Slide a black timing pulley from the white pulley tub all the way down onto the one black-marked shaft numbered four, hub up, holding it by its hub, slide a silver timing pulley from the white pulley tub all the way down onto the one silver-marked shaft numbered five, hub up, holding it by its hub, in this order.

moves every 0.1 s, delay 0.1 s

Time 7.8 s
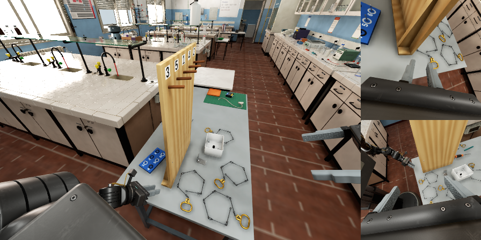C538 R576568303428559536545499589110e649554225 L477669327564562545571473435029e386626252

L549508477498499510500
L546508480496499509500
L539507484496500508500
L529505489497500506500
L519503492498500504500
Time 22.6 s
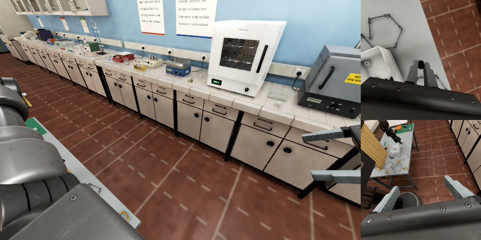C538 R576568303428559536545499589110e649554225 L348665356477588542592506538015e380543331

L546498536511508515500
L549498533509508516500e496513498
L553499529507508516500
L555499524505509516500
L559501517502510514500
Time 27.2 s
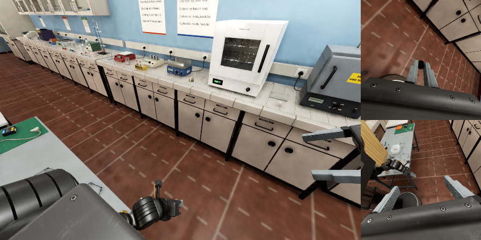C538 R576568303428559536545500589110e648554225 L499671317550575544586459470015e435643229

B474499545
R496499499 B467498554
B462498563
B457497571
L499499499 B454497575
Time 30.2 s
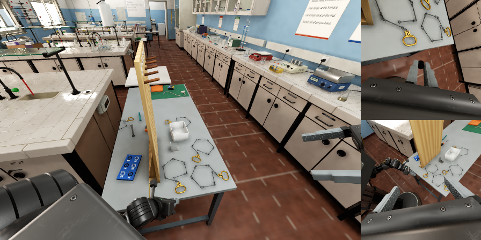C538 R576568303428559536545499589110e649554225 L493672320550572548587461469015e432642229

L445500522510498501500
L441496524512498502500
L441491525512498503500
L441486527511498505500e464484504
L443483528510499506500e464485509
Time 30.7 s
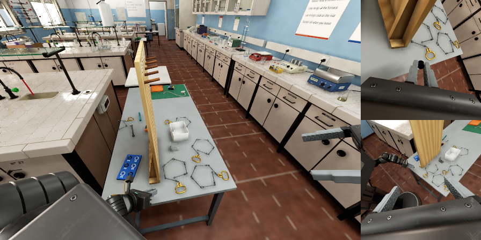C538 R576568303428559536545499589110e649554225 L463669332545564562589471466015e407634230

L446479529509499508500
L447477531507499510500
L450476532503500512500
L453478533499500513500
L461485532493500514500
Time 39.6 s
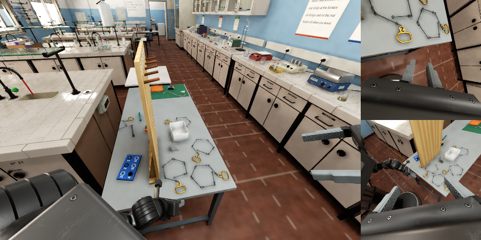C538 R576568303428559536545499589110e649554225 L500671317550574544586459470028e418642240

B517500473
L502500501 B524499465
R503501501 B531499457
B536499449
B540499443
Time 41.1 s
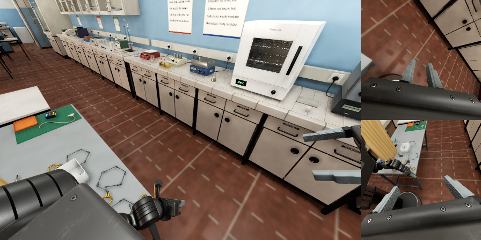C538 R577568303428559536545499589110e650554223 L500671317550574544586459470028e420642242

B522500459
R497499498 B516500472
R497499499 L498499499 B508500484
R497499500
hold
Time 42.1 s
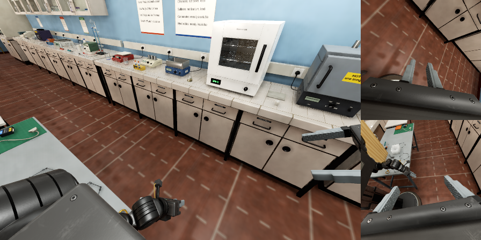C538 R576568303428559536545499589110e649554225 L500670317550574544586459470028e418642239

hold
hold
hold
hold
L493501504500500502500
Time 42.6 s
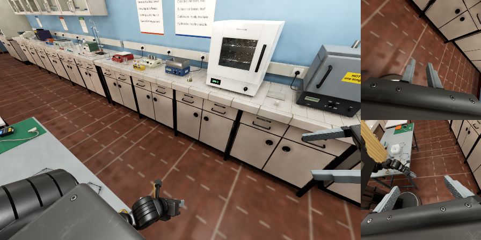C538 R576568303428559536545499589110e649554225 L500671317550574544586459470028e418642240

L485501509501499505500
L473502516502498508500
L463503521502498511500
L453504527503498515500
L447504532503497517500
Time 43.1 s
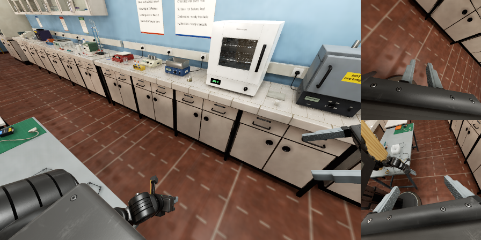C538 R576568303428559537545499589110e649554225 L488671324540579547591471471028e406640251

L444505533503496518500
L442504533504497518500e451471556
L442504530503497518500e453465554
L441502528503497519500e453456559
L441501525503498519500e458446563
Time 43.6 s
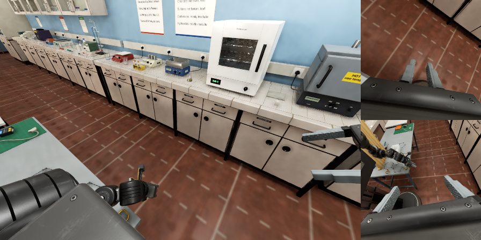C538 R576568303428559536545499589110e649554225 L464673338516584552597497475028e388630271

L439501523503498519500e465448552
L439500520502499519500e476463528
L440501516502499519500e482459527
L440499512501499519500e480449537
L437498509501500519500e484436547
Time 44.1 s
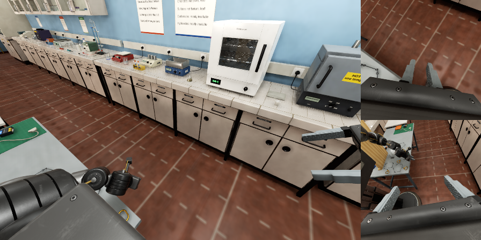C538 R576568303428559536545499589110e649554225 L435673348488582556593528478028e373608293

L437498503500500518500e492433546
L437497499499501518500e499435546
L436496491497501517500e504441539
L436494486496502515500e504448525
L437494479495502512500e501458513
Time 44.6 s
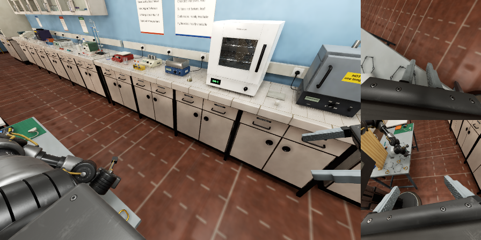C538 R576568303428559536545499589110e649554225 L405672350465575557580555477028e369576315

L439494474494502511500e502467509
Re500499499 L443493474493501508500e504468510
L446495473492501504500
L447496471490500501500
L446498468489500499500
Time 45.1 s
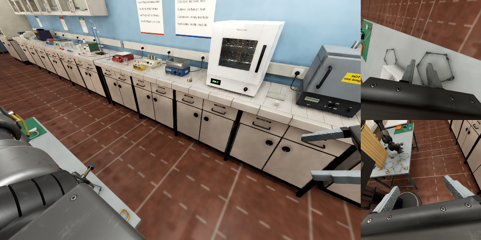C538 R576569303428559536545499589110e649555225 L373669337455575549570563467028e372556323

L446498471489499497500
L445501472488498495500
L444502476487496493500
L444504480486494492500
L447504485487493491500
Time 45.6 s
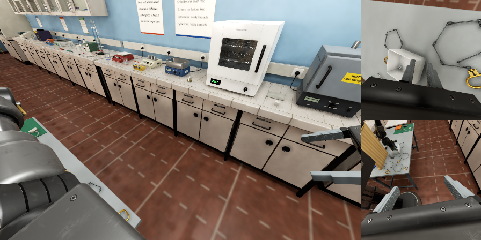C538 R576569303428559536545499589110e649555225 L346670324460586531576550458028e375548327

L454504488488493492500
L466504491491495494500
L476503494494497496500
L488501497
L496500500499499499500
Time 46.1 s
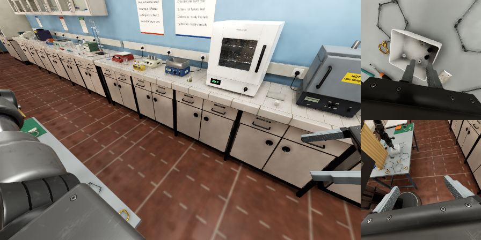C538 R576569303428559536545499589110e649555225 L328672320468594514584535458028e374550326

L500500500
hold
hold
L498500499499501498500
L496500498498503496500
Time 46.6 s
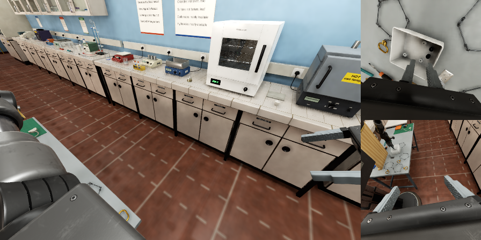C538 R576569303428559536545499589110e649555225 L327672320469594513584534459028e374550325

L492500496496504493500
L489501494495505490500
L486502493493507487500
L485502492492508486500
L487505493492509486500
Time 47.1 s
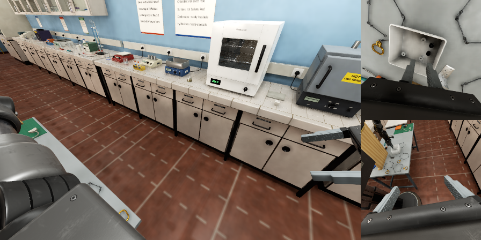C538 R576569303428559536545499589110e649555225 L323672317485599507584517449028e370555321

L489509493493508487500
L492519495496505491500
L494529496
L497536499
L499536500
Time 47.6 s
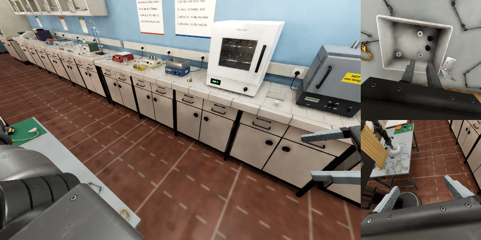C538 R576569303428559536545499589110e649555225 L318679315500600500581500441028e366566312

L501529501
L500520500
L500510500
hold
hold
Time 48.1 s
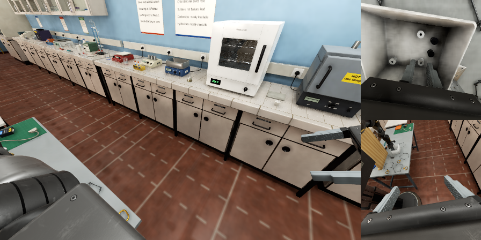C538 R576569303428559536545499589110e649555225 L318692315500600500581500441028e364576306

hold
hold
L500503499
L499507499
L500509499
L500508500
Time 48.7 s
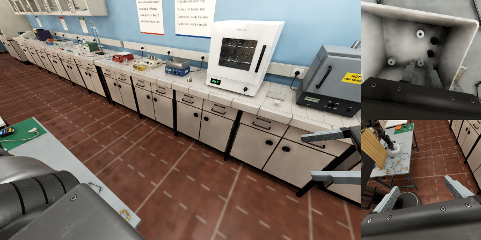C538 R576569303428559536545499589110e649555225 L318693315500600500581500441028e364578305

L500506500
L500504500
hold
hold
hold
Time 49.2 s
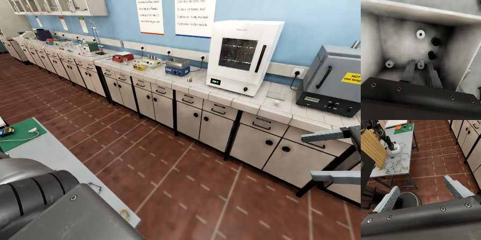C538 R576569303428559536545499589110e649555225 L318696315500600500581500441028e364580304

L500500500500500500472
hold
hold
hold
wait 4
L500492500
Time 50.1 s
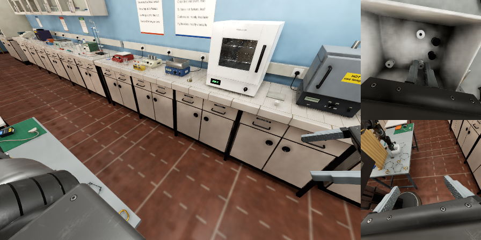C538 R576569303428559536545499589110e649555225 L318696315500600500581500441015e364580304

L500484500
L500471500
L501461500
L502450502
L506446505501500500500
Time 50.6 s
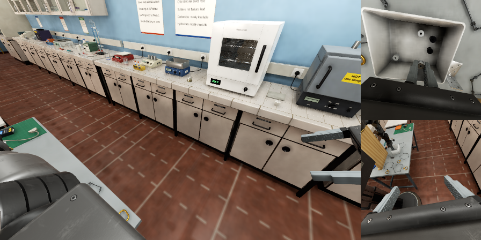C538 R576569303428559536545499589110e649555225 L318684315500600500581501441015e365571309

L516457516506500503500
L526471527511500506500
L535486536516501508500
L540492541517501509500
L542495542518500509500
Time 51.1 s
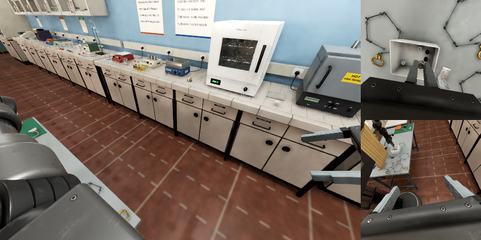C538 R576569303428559536545499589110e649555225 L329668326491598516580517442015e372552324

L542495542517500510500
L542496541517500510500
L544496542516500510500
L545496542516499510500
L546497540515498511500
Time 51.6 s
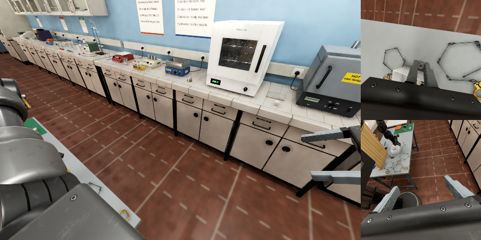C538 R576569303428559536545499589110e649555225 L350666346475587543574545451015e378544330

L548498537514498510500
L550499534512498508500
L551499530511498506500
L554500525510497505500
L557501519509497502500
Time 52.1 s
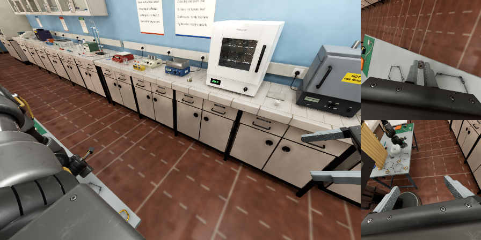C538 R576569303428559536545499589110e649555225 L374665363462572558568565465015e375549327

L560502513507497499500
L560503505505498495500
L561504499503498493500
L561505492502499490500e500566475
L560505489501499489500e504584461
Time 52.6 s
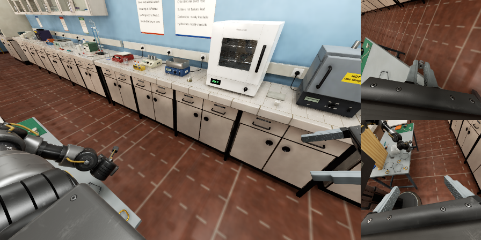C538 R576568303428559536545499589110e649554225 L406666367464568563574562475015e370579315

L557505484500500488500e513597441
L556504480498499487500e524602428
L557504475498499484500e537591426
L559503473497500483500
L560503472497501482500
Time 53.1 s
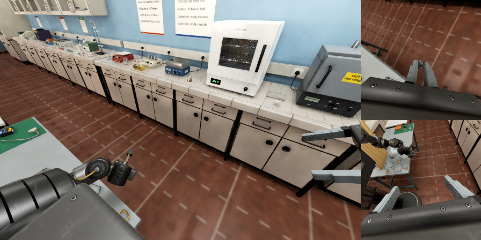C538 R576568303428559536545499589110e649554225 L434668357481577561587542474015e384624282

L559503471497501482500
L558502471497501482500e535527467
L554503471496501482500e533522467
L552504469496501481500e529516465
L551502468496502480500e513506474
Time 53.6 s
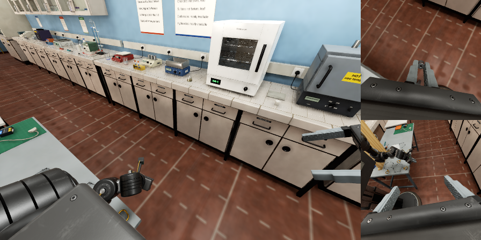C538 R576568303428559536545499589110e649554225 L458670344503582556595516472015e400638266

L551502467495502480500e505501480
L551502467495502480500e510502477
L551502467495501480500e524506467
L551502466495501480500e531507460
L548501468495501481500e530504462
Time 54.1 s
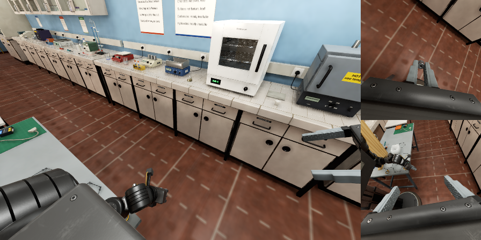C538 R576568303428559536545499589110e649554225 L485671326535580548593478470015e411642249

L542500472496501484500e525501468
L531500479497501488500e517500478
L521501485498501491500e510499486
L511501493e504500494
L505500497e501499499
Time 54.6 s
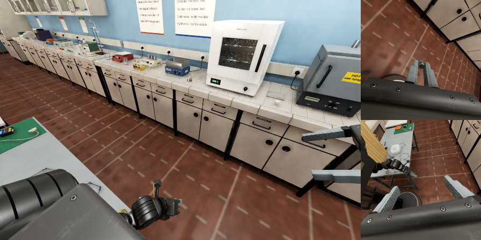C538 R576568303428559536545499589110e649554225 L499671317550574544586459470015e419642238

Le500500501
Le500500501
Le500500500
Le500500500
Le500500500
Le500500500
B499500502
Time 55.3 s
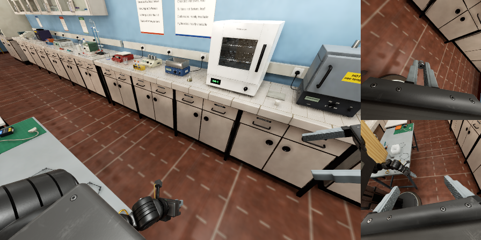C538 R576568303428559536545499589110e649554225 L500671317550574544586459470015e419642238

B495500509
B488500520
B480499533
B473499546
R496498499 L497499499 B467498557
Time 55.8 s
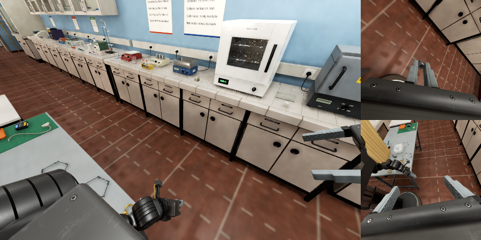C538 R576568303428559536545500589110e649554223 L499671317550575544587460471015e420642240

B462498565
B458497572
B454497577
B452496581
R499500499 L499499499 B450496584
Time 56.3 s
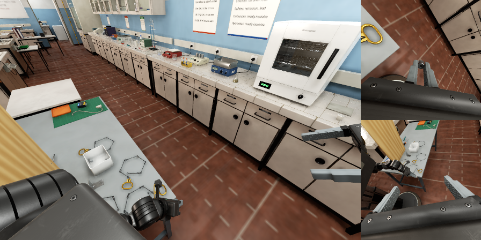C538 R576568303428559536545499589110e648554225 L499671317550574544586459470015e418642238

B450496583
B451496580
B454496576
B457497571
L501500500 B463497561
